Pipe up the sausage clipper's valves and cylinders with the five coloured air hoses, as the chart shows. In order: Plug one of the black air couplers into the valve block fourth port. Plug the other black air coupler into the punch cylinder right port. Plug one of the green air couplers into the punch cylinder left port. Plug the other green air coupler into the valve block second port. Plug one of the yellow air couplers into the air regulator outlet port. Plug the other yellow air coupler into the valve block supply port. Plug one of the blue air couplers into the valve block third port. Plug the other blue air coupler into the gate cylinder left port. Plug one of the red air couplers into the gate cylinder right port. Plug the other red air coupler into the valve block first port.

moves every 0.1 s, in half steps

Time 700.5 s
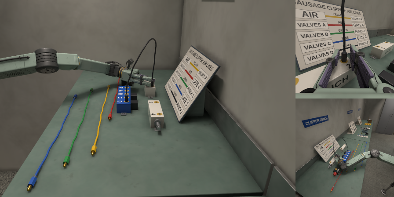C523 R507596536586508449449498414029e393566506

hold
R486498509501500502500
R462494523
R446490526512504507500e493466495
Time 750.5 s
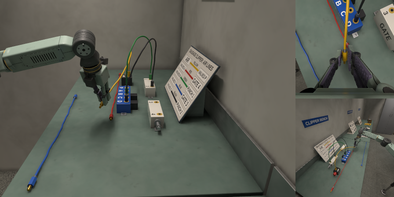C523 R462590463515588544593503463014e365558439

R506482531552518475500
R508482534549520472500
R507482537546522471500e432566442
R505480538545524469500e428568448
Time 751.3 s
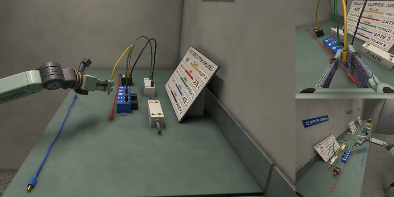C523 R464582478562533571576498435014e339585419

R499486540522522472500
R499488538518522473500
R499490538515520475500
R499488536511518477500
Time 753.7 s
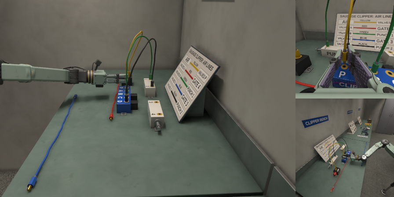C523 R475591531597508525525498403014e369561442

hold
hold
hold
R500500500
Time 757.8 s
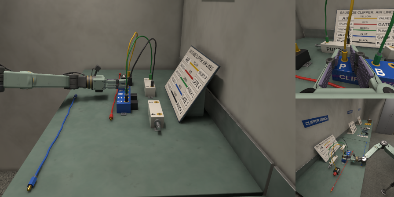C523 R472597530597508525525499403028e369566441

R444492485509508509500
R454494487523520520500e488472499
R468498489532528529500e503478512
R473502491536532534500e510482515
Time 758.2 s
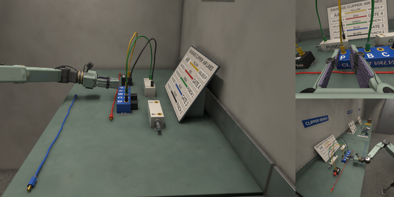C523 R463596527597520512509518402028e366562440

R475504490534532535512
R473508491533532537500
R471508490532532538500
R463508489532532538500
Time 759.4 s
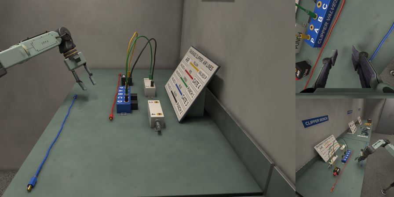C523 R431596520542590492419534452041e369557444

R433484490523534544500
R437484493523534544500
R446490495522532541500e499510494
R456498497523532538500e489494490
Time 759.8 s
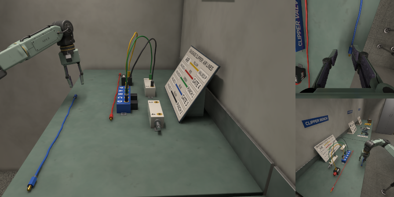C523 R418593518512599501403512477040e368559443

R472512498519526531500e483486488
R487528500512518521500e491502491
R496528500506510513500
R500516500
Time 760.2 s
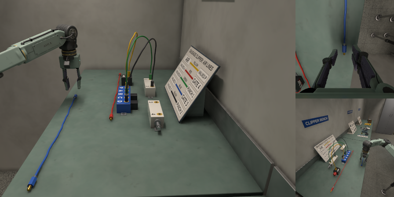C523 R415598518499600508401500489040e366559441

hold
hold
R500520500500500500490
R501542502500502500500
R501552502
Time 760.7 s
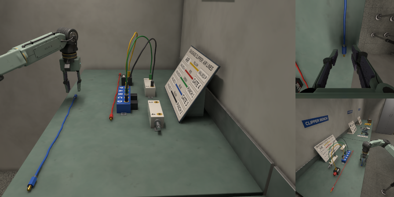C523 R415602518499600509401500490035e367562440

R503546501e498518492
R500534500
R499524498
R500512500
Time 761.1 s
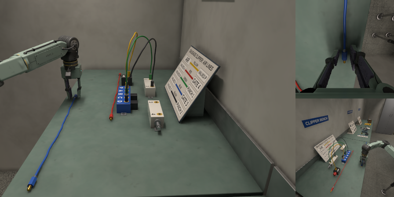C523 R416610518499600508401500490031e367565439

R500504500
hold
R500500500500500500470
hold
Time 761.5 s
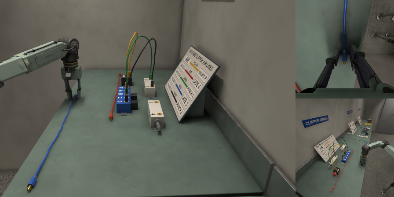C523 R416610518499600509401500490027e367566439

hold
hold
hold
hold
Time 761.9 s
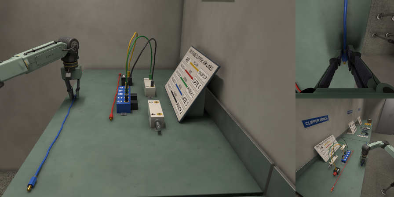C523 R416610518499600509401500490015e367566439

hold
hold
hold
hold
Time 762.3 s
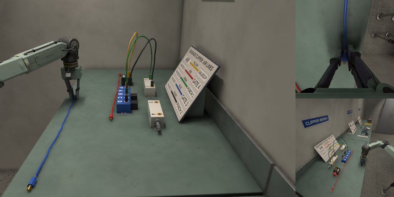C523 R416610518499600509401500490014e367566439

R500494500
R500482500
R500468500
R500456500
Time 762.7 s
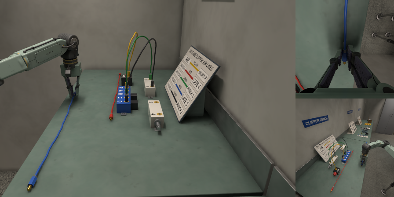C523 R416605518499600509401500490014e367564440

R500452500e496470506
R500458500e496472506
R500470500
hold
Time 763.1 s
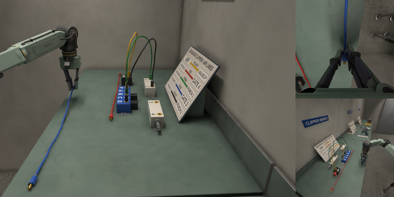C523 R416598518499600509401500490014e367559441

hold
hold
hold
R509482496494494492500
R523466487487486482500
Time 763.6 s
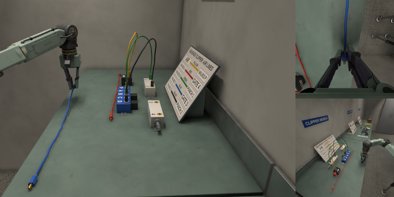C523 R417595518503600506401503487014e367558441

R546472476479478470500
R570492466474472464500e495474507
R583504465470470461500
R587502465468468456500
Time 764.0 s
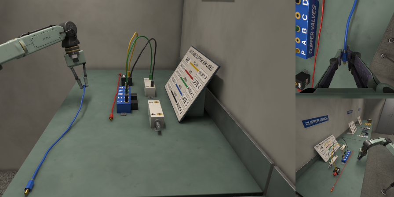C523 R432593511529595490409523465014e366553443

R586502467467466454500
R583500469468468456500e487492491
R578498473468468456500e494514487
R573496476468468457500e498534481
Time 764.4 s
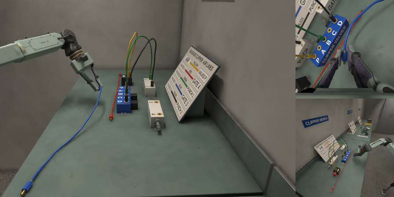C523 R449593505560577480431538438014e365554441

R571494477467470458500
R567490479466470457500
R560488482464468457500
R553488486465468459500
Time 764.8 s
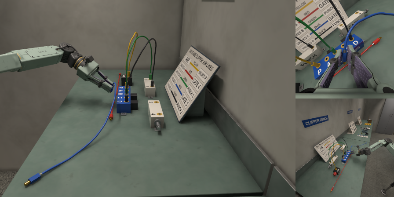C523 R463591501584550480459536416014e363557438

R549484486463466460500
R542482486462466463500
R533484491461466465500
R527488491462466467500
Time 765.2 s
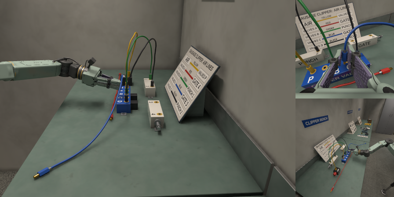C523 R471587499597522493489518402014e358560433

R521496492467468474500
R520504495470472479500
R521516499478482486500
R521526501488490493500
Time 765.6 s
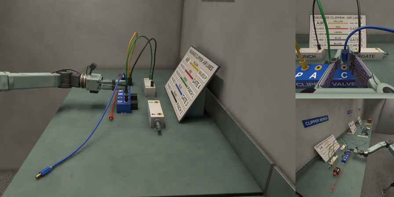C523 R476589498599508507507499400014e355565429

R514520502
hold
hold
hold
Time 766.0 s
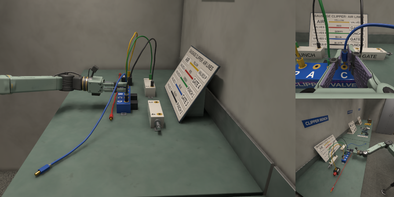C523 R477591498599508507508498400014e356568429

hold
hold
hold
hold
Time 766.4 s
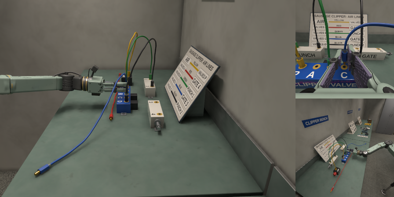C523 R477591498599508507508498400014e356568429

hold
hold
hold
hold
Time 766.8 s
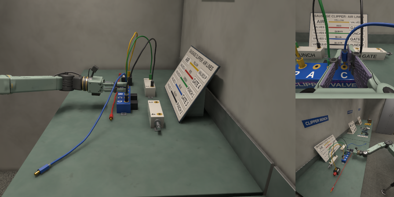C523 R477591498599508507507498400014e356568429

hold
R500508500
R500514500497500499500
R500516500
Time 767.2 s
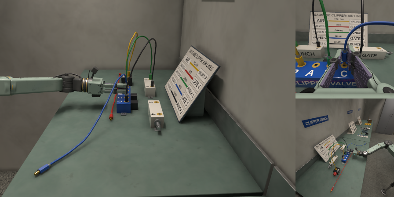C523 R477593498599507507507497400014e356569429

R500514500
R500514500
R500516500
R500518500501500502500
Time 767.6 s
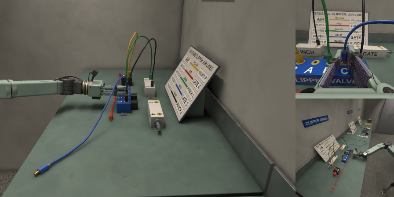C523 R477595499599507507508497400014e356572429

R502522499500500504500
R502530499499500507500
R502534499500500509500
R502544499501500511500
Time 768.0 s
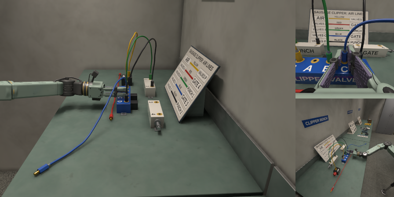C523 R477596499599507508508497400014e357573429

R504552498500500513500e504496503
R504550498e504494505
Re504494505
hold
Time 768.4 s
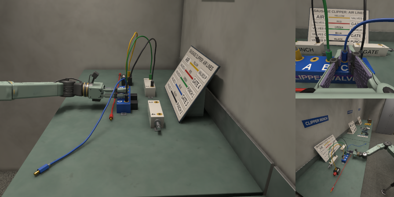C523 R477598499599508507508497400014e357573429

hold
hold
R502532499501500511500
R502522499502500508500
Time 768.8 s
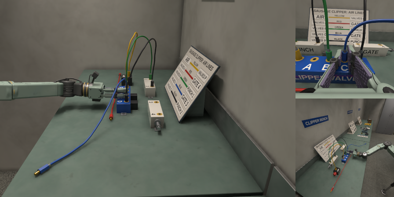C523 R477598499599508507508497400014e357573429

R499508498502500504500
R499498498501500502500
R499496498
R499496498502500499500
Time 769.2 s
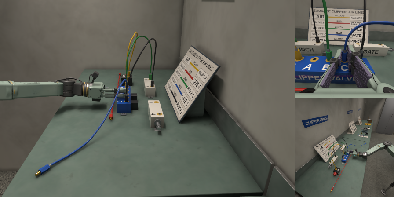C523 R477598498599508508508497400014e357572429

hold
hold
hold
hold
R500498500500500500500
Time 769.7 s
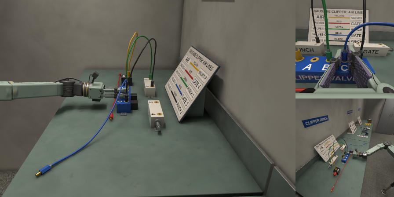C523 R477598498599508508508498400014e356573429

hold
hold
hold
R500498500500500500514
hold
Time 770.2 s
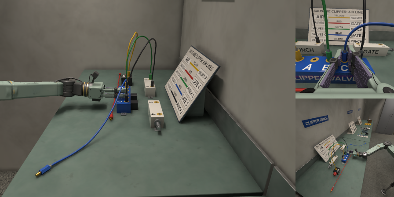C523 R477597498599508508508498400017e356572429

hold
R498504501
hold
hold
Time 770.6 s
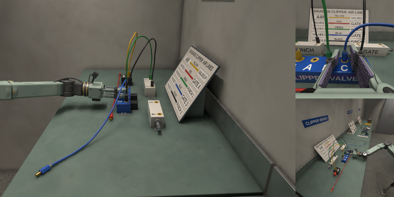C523 R477597498599508508508498400028e356572429

R493500499
R467494496499500498500
R442486490497496495500
R440482476489484487500
